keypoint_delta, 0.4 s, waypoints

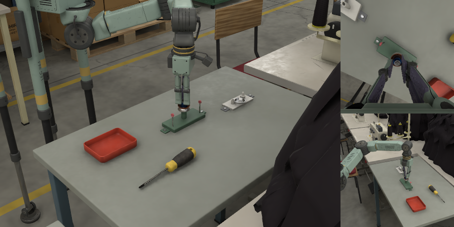R 29 633 1194, -1 100 0, -24 0 -97, 21. Base. Camera 725, -1 50 86, 100 2 0

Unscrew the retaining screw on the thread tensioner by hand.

R500500500528499474472499522 B501501500
